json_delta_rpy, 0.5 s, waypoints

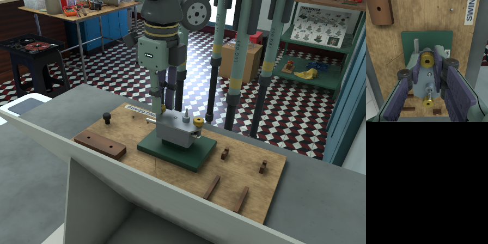R 589 258 118, 0 0 -100, -97 -25 0, 19. Camera 967 666 437, -62 -56 -55, -69 72 5

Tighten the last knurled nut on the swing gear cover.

{"arm": {"position": {"x": -0.1, "y": 0.2, "z": 0.1}, "rotation": {"roll": 0.0, "pitch": 0.0, "yaw": 1.0}, "grip": 0.29}}
